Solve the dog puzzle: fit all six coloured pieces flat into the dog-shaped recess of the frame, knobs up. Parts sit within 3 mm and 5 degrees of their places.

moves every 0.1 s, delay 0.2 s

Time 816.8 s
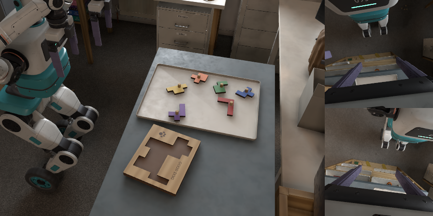C546 R414695496500600500521500598128e360651449 L441698549500600500521500598128e419645620

hold
R500498500 L500498500
R500494500e500494500 L500494500e500494500
R500488500e500486500 L500487500e500486500
R500482500e500481500 L500481500e500481500
R500477500e500479501 L500477500e500480499
R500475500e501479501 L500476500e500479499
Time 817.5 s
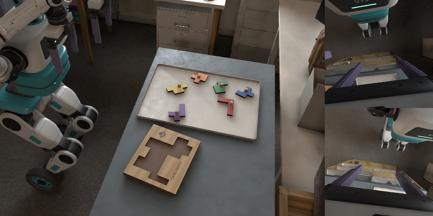C546 R414689496500600500521500598128e360646449 L441693549500600500521500598128e419640619

R500476500e501479500 L500477500e500479499
R500479500e500479500 L499479500e500479500
R500480500e500479500 L500480500e500479500
R500480500e500479500 L500480500e500479500
R500480500e500479500 L500480500e500479500
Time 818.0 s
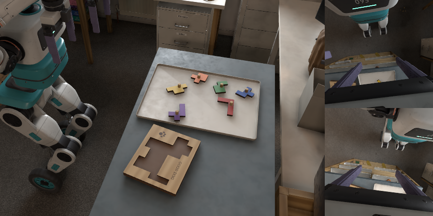C546 R414677496500600500521500598128e361635450 L441680549500600500521500598128e419629619

R500478500e500479500 L500478500e500479500
R500479500e500479500 L500479500e500479500
R500479500e500479500 L500479500e500479500
R500480500e500479500 L500480500e500479500
R500480500e500479500 L500480500e500479500
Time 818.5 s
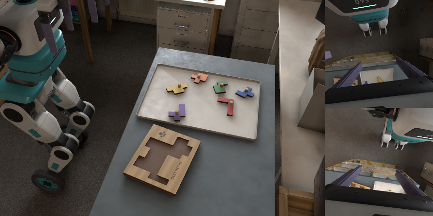C546 R414665496500600500521500598128e361623450 L441668549500600500521500598128e419617619

R500480500e500480500 L500480500e500479500
R500482500e500481499 L500482500e501480501
R500488500e500483498 L500488500e501482501
R500494500e499490499 L500494500e501490501
hold
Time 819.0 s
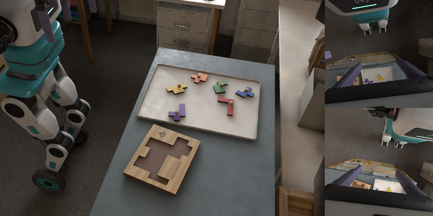C546 R414655496500600500521500598128e360612449 L441659549500600500521500598128e419606619

hold
hold
hold
B501500499
R500500500 B504500493
B509500483
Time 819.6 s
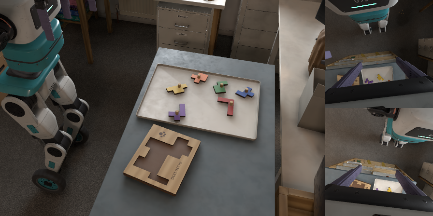C546 R414655496500600500521500598128e360611449 L441658549500600500521500598128e419606620

B515500472
B521499461
R500500499 L501501498 B527499452
B531498444
B535498437
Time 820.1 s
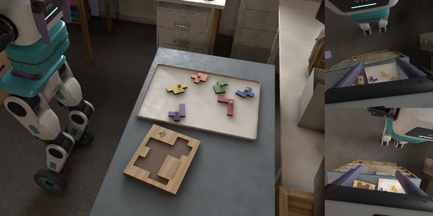C546 R415655486500600500533500595128e356611446 L448658536500600500532500595128e434606608

R500500499 B538498431
B540497426
B542497423
B543497422
B543497422
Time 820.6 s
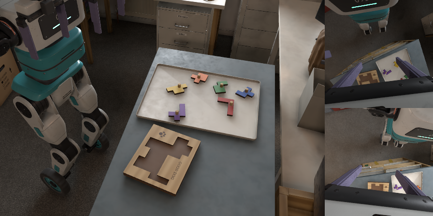C546 R412655464500600500556500583128e344612441 L457658503500600500556500583128e463606576

B541497423
L499499500 B540497426
B538497431
B534498438
B530498445
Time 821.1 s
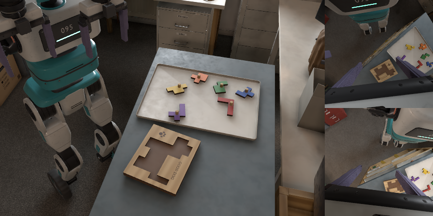C546 R403655442500600500578500563128e331612439 L457658467500600500577500563128e484606535

B526499453
B521499462
B515500472
B509500482
R501500501 L501500502
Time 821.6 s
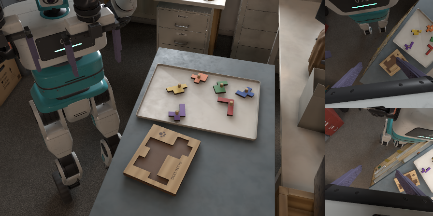C546 R395655431500600500587500549128e324612440 L452658446500600500587500549128e490606509

R501500501
hold
hold
hold
L507504503500498500460
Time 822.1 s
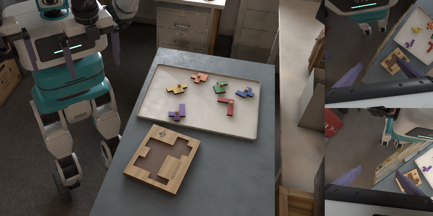C546 R394655430500600500588500548128e323612440 L452658445500600500588500548128e490606508

L516510507500495500460
L529519512500488500460
L540526517500481500500e528505526
L547529520500476500460e529507532
L550531522500474500460e529510533
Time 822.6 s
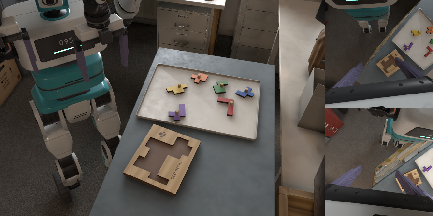C546 R394655430500600500588500548128e323611440 L464666450500600500578500563101e500607515

L550532522501474500460e531516531
L551532522501474500479e533523528
L551533522500474500500e535531527
L551533522500473499500e533534527
L551532522501473499500e529536526
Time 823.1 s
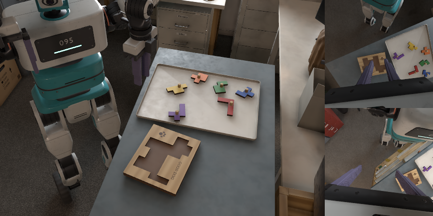C546 R394655430500600500588500548128e323612440 L491684461499600500538501592040e518619532

L550532521501474499500e523534527
L550532521500474499500e520537528
L550532522500474500500e517539527
L551532522501474500500e513537525
L551532522501474499500e508532523
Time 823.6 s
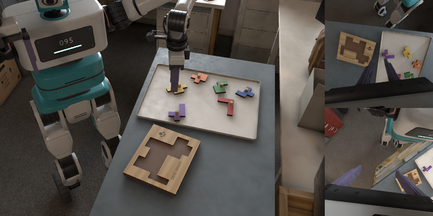C546 R394655430500600500588500548128e323612440 L519702473499600499488500599040e531639547

L551532521500474499500e505530521
L551532521500474499500e503527519
L551532521500474499500e502524514
L550532521500474499500
L550532521500474499500
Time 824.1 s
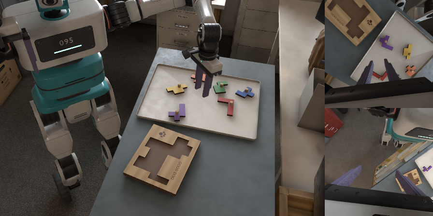C546 R394655430500600500588500548128e323612440 L547720484499600500442499581040e534655558

L550532520500474499500
L548532519500475499500
L543531517500477499500
L531523512500483499500
L519515506500490499500
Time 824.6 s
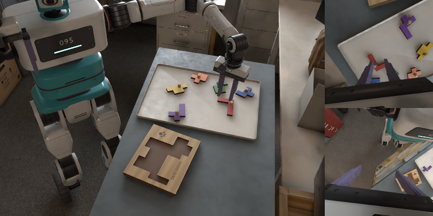C546 R394655430500600500588500548128e323612440 L573738496499600500411499545040e535661559

L509506501
L503501499499499499500
hold
hold
hold
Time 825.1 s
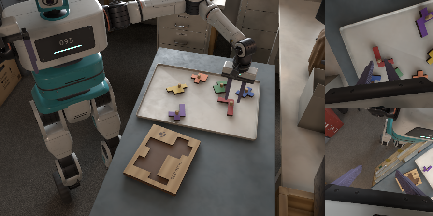C546 R394655430500600500588500548128e323612440 L579742497500600500407500536040e535662558

L500503499
L500508500
L500514501
L500517501
L500514500
L500509500
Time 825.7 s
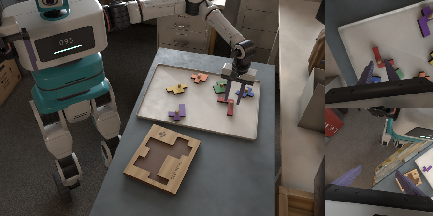C546 R394655430500600500588500548128e323612440 L579746497500600500407500536040e536663557

L500505500
hold
hold
L500500500500500500460
hold
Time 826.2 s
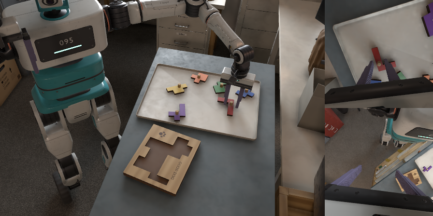C546 R394655430500600500588500548128e323612440 L579750497500600500407500536040e536663556

hold
hold
hold
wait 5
L500491500
L499482499
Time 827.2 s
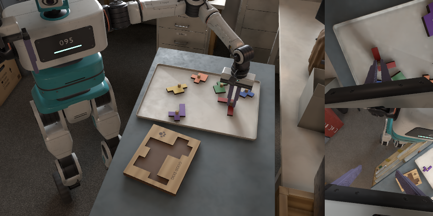C546 R394655430500600500588500548128e323612440 L579750497500600500407500536012e536663556

L492475494500504500500
L483472486501511500500
L470478474501522500500
L459487463500531501500
L453495459500535501500
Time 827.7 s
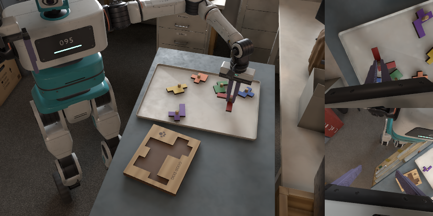C546 R394655430500600500588500548128e323611440 L574738493500600500412500547012e535661557

L452499458500536501500
L453500459500536501500e502490471
L453500459500536501500e501490466
L453500458499536500500e499491464
L452500458499536501500
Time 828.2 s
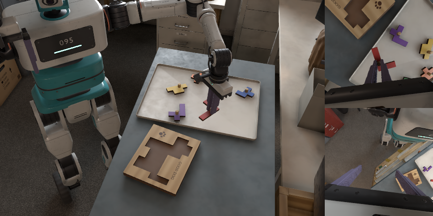C546 R394655430500600500588500548128e323611440 L548736471500600501460499592012e536657542

L453500459499536501500
L453502459500535501500
L455505461500533500500
L459506464499531500500e488499460
L471505474499523501500e490499472
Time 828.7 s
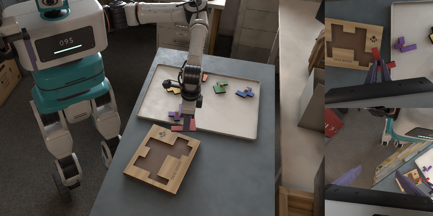C546 R394655430500600500588500548128e323612440 L522737449500600501527499596012e532655518

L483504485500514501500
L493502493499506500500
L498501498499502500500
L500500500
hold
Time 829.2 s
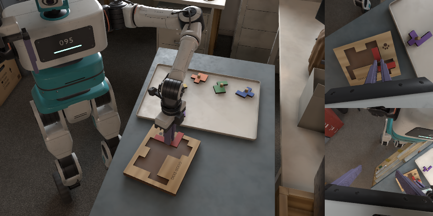C546 R394655430500600500588500548128e323611440 L510739439500600500555500583012e529655510

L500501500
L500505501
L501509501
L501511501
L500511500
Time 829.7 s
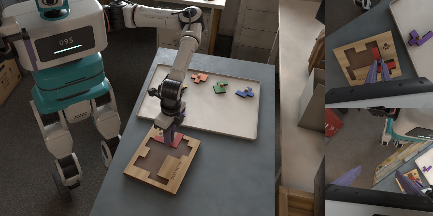C546 R394655430500600500588500548128e323611440 L510741439500600500556500583012e529656509

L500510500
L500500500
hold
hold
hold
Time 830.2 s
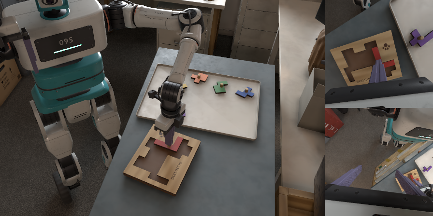C546 R394655430500600500588500548128e323612440 L510743439500600500555500583000e529656509

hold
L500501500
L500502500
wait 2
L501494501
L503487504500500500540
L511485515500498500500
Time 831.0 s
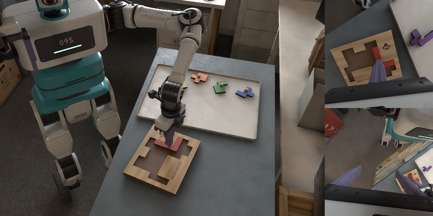C546 R394655430500600500588500548128e323612440 L510743439500600500555500583000e529656510

L520487530500495500500
L529493542500491500500
L534497549500489500500
L535500551501488500500e508504555
L534500551501487500500e504506555
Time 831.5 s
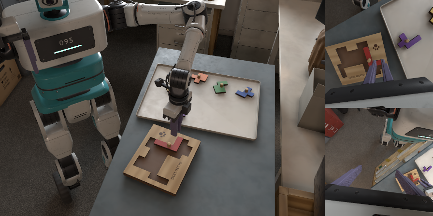C546 R394655430500600500588500548128e323612440 L521737454500600500547500588039e535656530

L534500552501487500500e500510553
L535500552501487500500
L535500551501487500500
L535500550501487500500
L535500551501488499500
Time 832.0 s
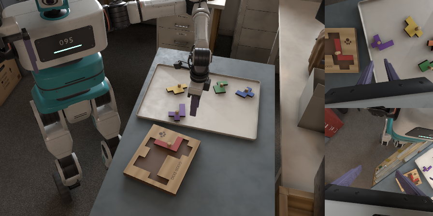C546 R394655430500600500588500548128e323611440 L540737482499600500524501597040e535662559

L535500552501488499500
L535502551500487500500
L535504550500487500500
L533506548501488499500
L529508543501489499500e489513515
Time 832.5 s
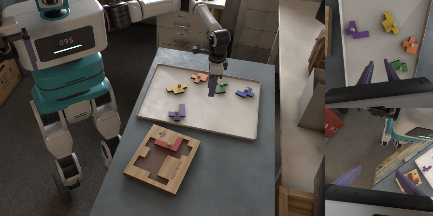C546 R394655430500600500588500548128e323611440 L560737510499600499500501600040e527671580

L521508531501492500500
L513507519501495500500
L506504509
L502501502
hold
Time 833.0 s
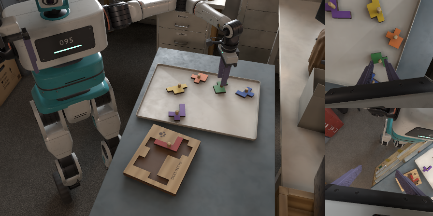C546 R394655430500600500588500548128e323611440 L572741527499600500485500599040e524675585

hold
L500504500
L500508500
L501514499
L501518499
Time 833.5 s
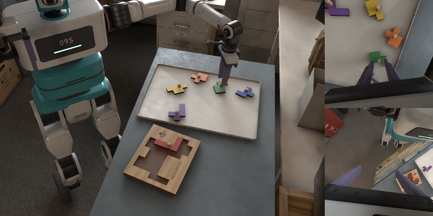C546 R394655430500600500588500548128e323611440 L572743527500600500485500599040e524675585

L501515499
L500510499
hold
hold
L500500500500500500460
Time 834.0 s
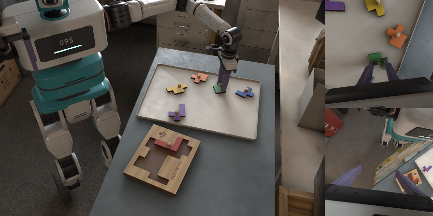C546 R394655430500600500588500548128e323611440 L572749527500600500485500599040e524674584

hold
hold
hold
hold
hold
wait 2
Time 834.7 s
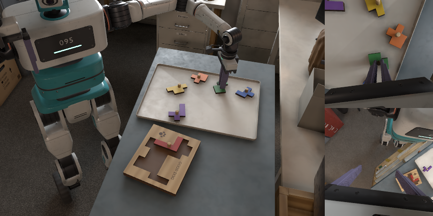C546 R394655430500600500588500548128e323611440 L572749527500600500485500599012e524674584

L500492500
L499482498
L494474491500501500500
L488471482500502500500
L479477467500505500500
L470486454500508500500
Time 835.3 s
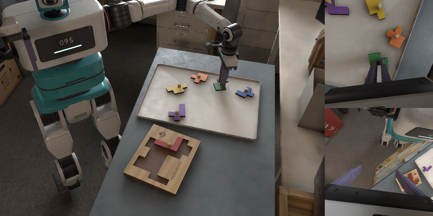C546 R394655430500600500588500548128e323611440 L570741524500600500486500599012e525673583

L465494448500509500500
L465499447500509501500
L465501447500509501500
L465500447499509501500e513481461
L465500447499509500500e511479458
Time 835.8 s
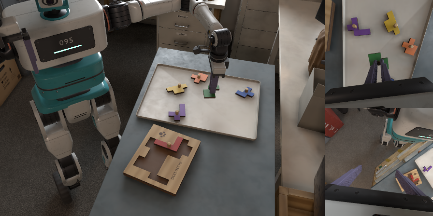C546 R394655430500600500588500548128e323611440 L553736499500600501501499600012e533666568

L466499447499509500500
L465500447499509501500
L465500447499509501500
L465500447499509500500
L466500447499509500500
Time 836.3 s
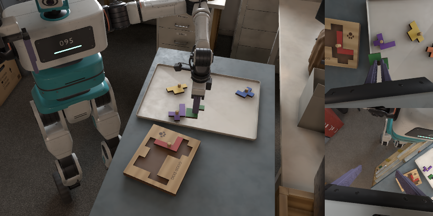C546 R394655430500600500588500548128e324612440 L533736470500600501518499598012e536656540

L465501447499509500500e489492444
L466502448499509500500e485495445
L467503450499509500500e482499449
L470505454499508500500e480502454
L478506467499505500500
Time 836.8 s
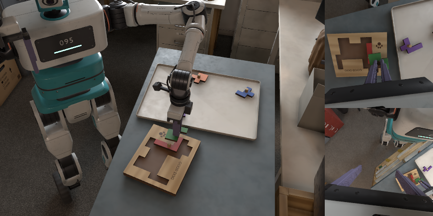C546 R394655430500600500588500548128e323611440 L514736442500600501535499594012e529654510

L487505480499503500500
L495502491499502500500
hold
L500500500
hold
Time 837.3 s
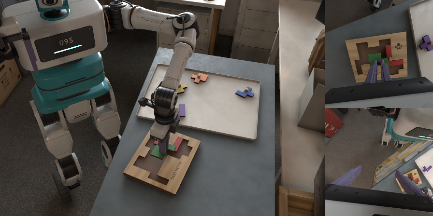C546 R394655430500600500588500548128e323611440 L505739429500600500542500591012e524655499

hold
L501504500
L501508500
L500511500
L500510500
L500508500
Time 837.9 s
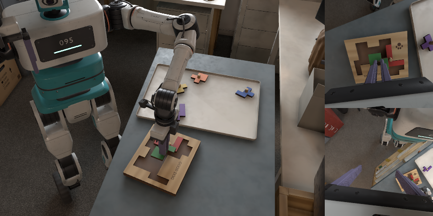C546 R394655430500600500588500548128e323611440 L505742429500600500542500591012e524657499

L500506500
L500505500
L500505500
hold
hold
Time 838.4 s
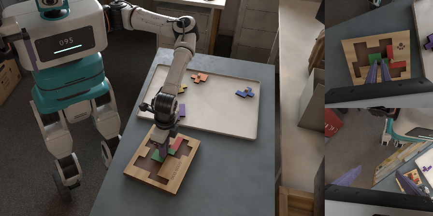C546 R394655430500600500588500548128e323611440 L505745429500600500542500591012e524658499

hold
L501502500
L502503500500500500511
L502503500
hold
hold
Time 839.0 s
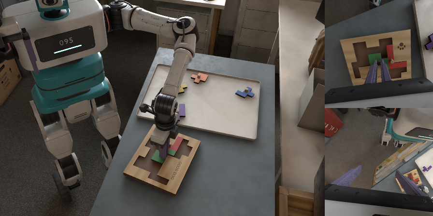C546 R394655430500600500588500548128e323611440 L505746429500600500542500591012e524659499

hold
hold
hold
hold
L500492501
L501483503500500500517
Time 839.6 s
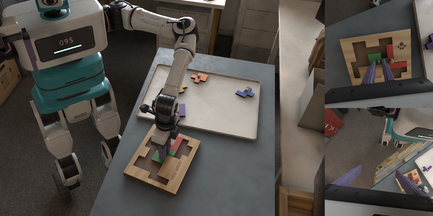C546 R394655430500600500588500548128e323611440 L506747429500600500542500591023e524659498

L506478516
L511479533
L517486547500499500500
L520494555
L520498559501499500500e516499557
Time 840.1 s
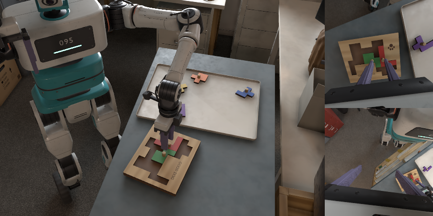C546 R394655430500600500588500548128e323612440 L511737441501600500541500591040e530654512

L520500560501499500500e512503561
L520500560e507507562
L521501560501499501500
L521501559
L521500559501499500500
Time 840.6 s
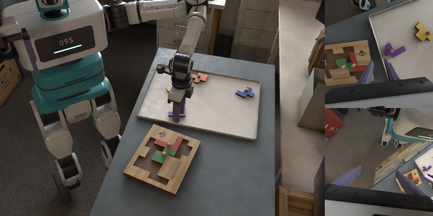C546 R394655430500600500588500548128e323612440 L522737474500600499540501592040e536657547

L521500560
L521500560501499500500
L522500560
L522501559501499500500
L522502560e465529542
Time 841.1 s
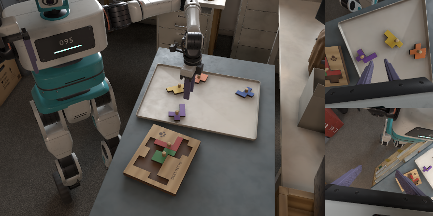C546 R394655430500600500588500548128e323612440 L534737506500600499538501592040e526672581

L521503560502499500500e464528536
L520506556e467518529
L519509551501499500500e471505524
L514508538
L508506523
